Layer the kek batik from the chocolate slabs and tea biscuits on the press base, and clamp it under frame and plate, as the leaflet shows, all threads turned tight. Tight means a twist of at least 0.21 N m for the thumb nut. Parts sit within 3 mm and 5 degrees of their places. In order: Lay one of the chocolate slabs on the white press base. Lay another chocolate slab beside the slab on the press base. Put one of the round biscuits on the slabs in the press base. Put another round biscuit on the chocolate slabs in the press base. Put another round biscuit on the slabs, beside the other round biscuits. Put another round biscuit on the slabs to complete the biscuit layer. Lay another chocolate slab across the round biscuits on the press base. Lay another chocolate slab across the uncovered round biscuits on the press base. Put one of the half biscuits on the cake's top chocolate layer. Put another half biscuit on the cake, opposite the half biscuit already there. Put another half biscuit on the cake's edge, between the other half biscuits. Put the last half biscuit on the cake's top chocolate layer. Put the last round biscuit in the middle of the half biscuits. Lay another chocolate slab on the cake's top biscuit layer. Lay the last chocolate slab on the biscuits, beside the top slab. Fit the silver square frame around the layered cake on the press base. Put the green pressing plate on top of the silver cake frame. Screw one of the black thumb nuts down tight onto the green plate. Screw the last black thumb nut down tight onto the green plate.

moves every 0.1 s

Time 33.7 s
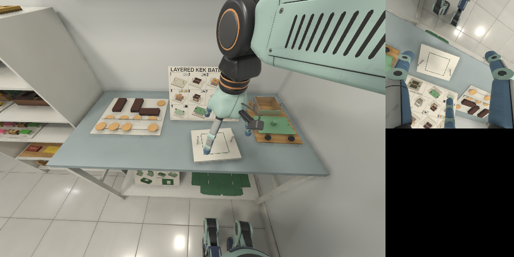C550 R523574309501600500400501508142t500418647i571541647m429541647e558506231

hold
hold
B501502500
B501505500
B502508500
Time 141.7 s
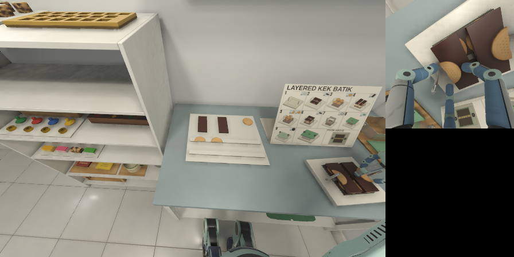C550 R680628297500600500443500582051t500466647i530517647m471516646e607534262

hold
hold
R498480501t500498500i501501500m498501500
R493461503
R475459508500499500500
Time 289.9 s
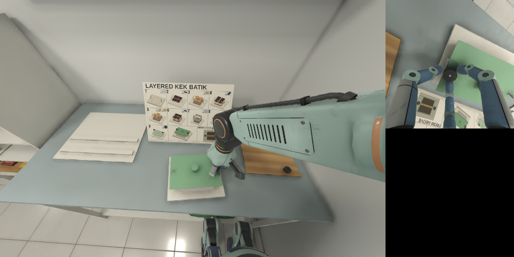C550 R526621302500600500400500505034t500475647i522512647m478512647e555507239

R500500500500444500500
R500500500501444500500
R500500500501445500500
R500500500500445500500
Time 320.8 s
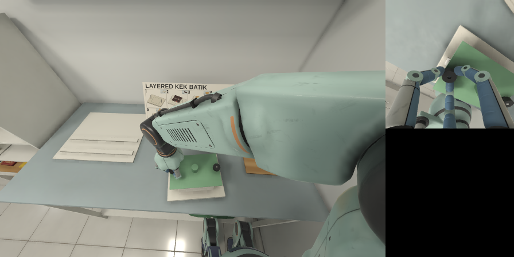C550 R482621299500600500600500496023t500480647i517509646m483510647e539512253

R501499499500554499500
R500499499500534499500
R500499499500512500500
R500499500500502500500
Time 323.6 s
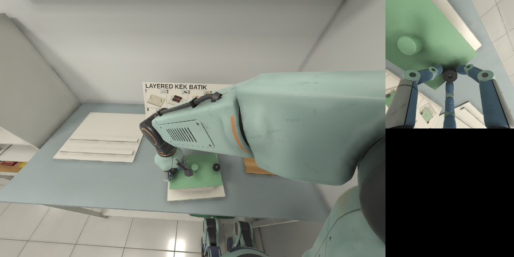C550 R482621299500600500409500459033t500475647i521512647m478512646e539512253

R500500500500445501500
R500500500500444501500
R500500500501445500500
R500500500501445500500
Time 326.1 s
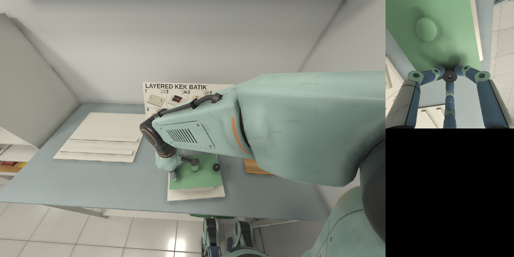C550 R482621299500600500421500439023t500481647i517510646m482511646e539512253

R499500500500559500500
R500500500500559499500
R500500500500559500500
R500500500500558500500
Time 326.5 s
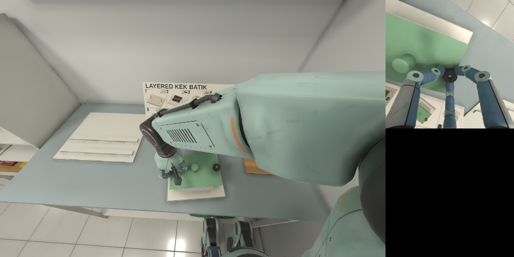C550 R482621299500600500401500511023t500481647i517509647m483511646e539512253

R500500501500559500500
R500500501500558500500
R500500501500558500500
R500500501500558500500
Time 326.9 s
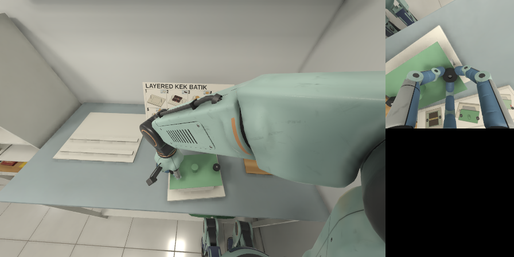C550 R482621299500600500454500589023t500481647i517509647m483511646e539512253

R500500501500559500500
R500500501500559500500
R501501501499559500500i486494493m510492495
R501501501499559500500
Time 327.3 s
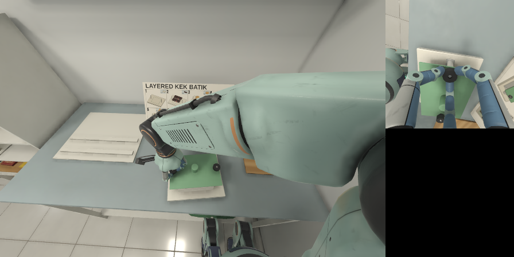C550 R482621299500600500539500592023t500480647i517509646m483510646e539512253

R501500500500559499500
R501500500500559499500
R501501500500558499500
R501501500500559500500
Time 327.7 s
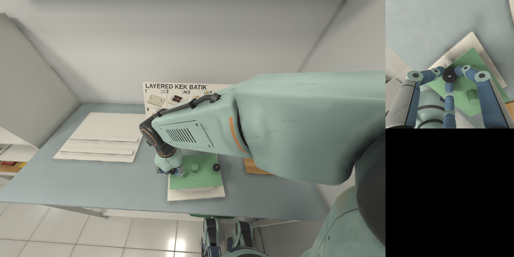C550 R482621299500600500592500539023t500480647i517509646m482510646e538512253

R501501500500559500500
R501501500500555499500
R501501499500534499500
R501500499500513500500
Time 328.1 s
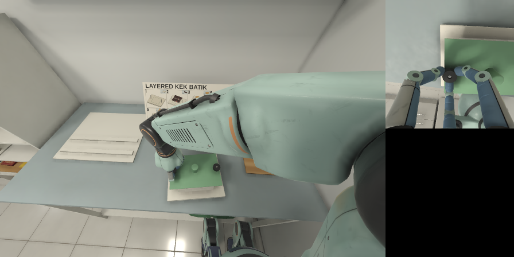C550 R482621299500600500591500458023t500480647i516509646m482510646e539512253

hold
hold
R500501499500496500500t500508497i490496496m508495497
R500501499500490500500t500503499i497498499m503498499
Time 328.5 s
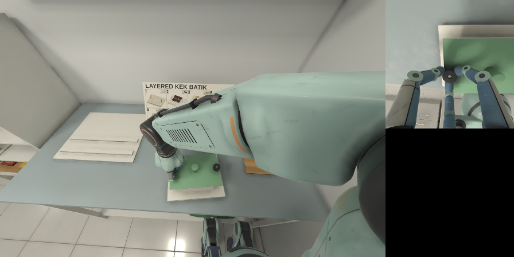C550 R482621299500600500590500456023t500480647i516509646m482509646e539512253

R501500499500472500500t500499500i501500500m499501500
R500501500500454500500t500497500i503501500m498502500
R500501500500446500500t500497500i503502500m497503500
R500500500500445500500
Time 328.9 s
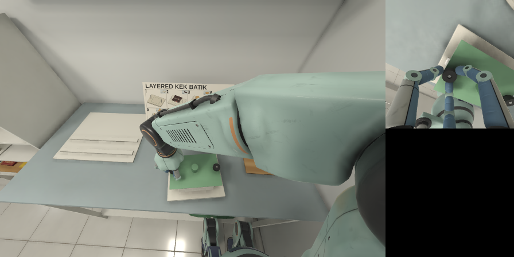C550 R482621299500600500599500514030t500477647i519511647m479511646e539512253

R500500500500445500500m499500500
R500500500500444500500t500499500i502500500m501500500
R500500500500444501500m501500500
R500500500500445501500i501501500m500501500
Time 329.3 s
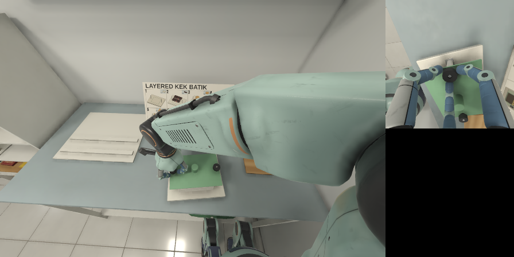C550 R482621299500600500556500583032t500475647i521512647m479511646e539512253

R500500500500445500500
R500500500500444500500
R500500500500444500500
R500500500500445500500
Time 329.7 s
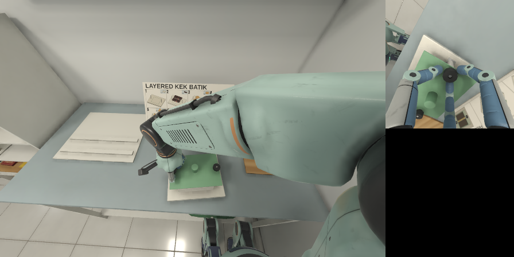C550 R482621299500600500477500597033t500475647i521513647m479512646e539512253

R500500500500445500500
R500500500500444501500
R500500500500444501500
R500500500500444500500
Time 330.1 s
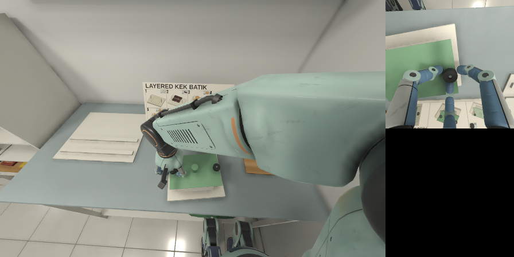C550 R482621299499600500418499557033t500475647i521513647m478512646e539512253

R500500500500444500500
R499500500500445500500
R500500501500445500500
R500500500500444500500
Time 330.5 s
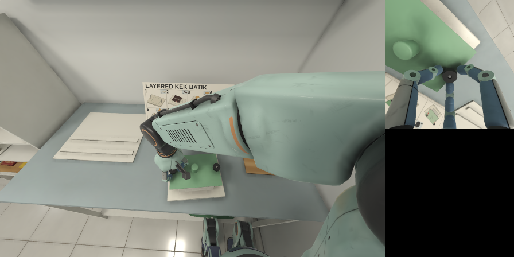C550 R482621299500600500405500468033t500475647i521513647m478512646e539512253

R500500500500445500500
R500500500500445501500
R500500500500445501500
R500500500501444500500
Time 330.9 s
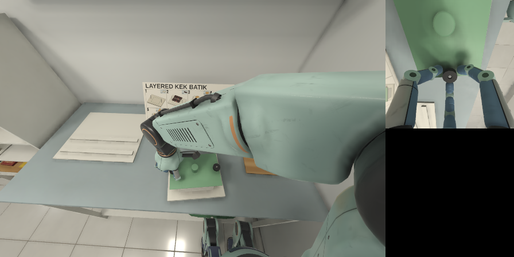C550 R482621299500600499450499413033t500475647i521513647m478512646e539512253

R500500500501444500500
R500500500500445500500
R500500500500444501500
R500500500500447501500
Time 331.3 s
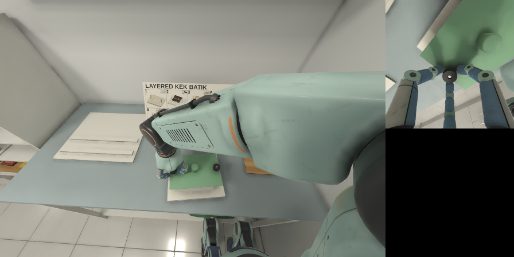C550 R482621299500600500540500409033t500475647i521513647m478512646e538512253

R500500500500467500500
R500500500
hold
R500500500500500500500
hold
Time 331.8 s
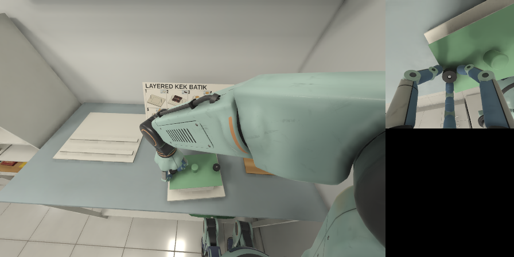C550 R482621299500600500565500424033t500475647i521513647m478512646e538512253

Rt500506499i496497500m504498500
R500500500500501500500
R500500499500504500500t500506500i496497500m504498500
R500500499500510500500t500499500i495497500m499500500
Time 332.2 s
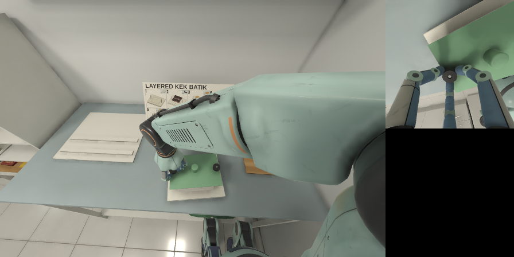C550 R482621299500600500562500421026t500479647i518510647m481511647e538512253

R500500500500518500500t500503499i496498499m503498499
R500500500500534500500t500507497i492496496m508495497
R500500500500550500500t500508496i491497495m509494496
R500500500500557500500t500508497i490496495
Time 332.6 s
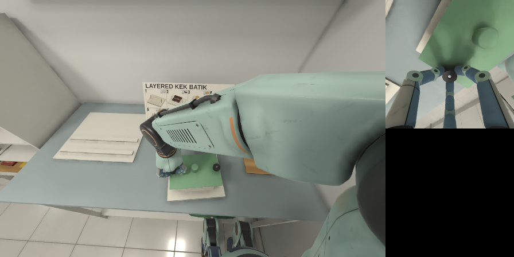C550 R482621299500600500509500400024t500480646i517509647m482511646e539512253

R500500500500558500500t500509496i489496495m509493495
R500499500500559499500i488495494m510493494
R500499500499560499500t500510496i488494494m511492494
R500499500500559500500
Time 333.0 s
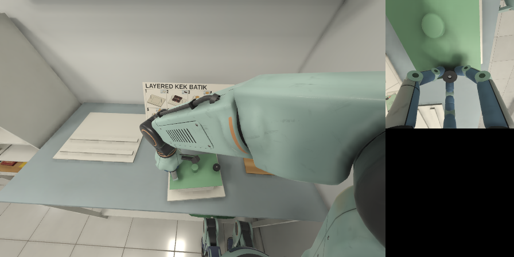C550 R482621299500600500429500430024t500481646i517509646m482510646e538512253

R500499500500558500500
R500499499500559500500
R500499500500559500500
R500499500500559500500
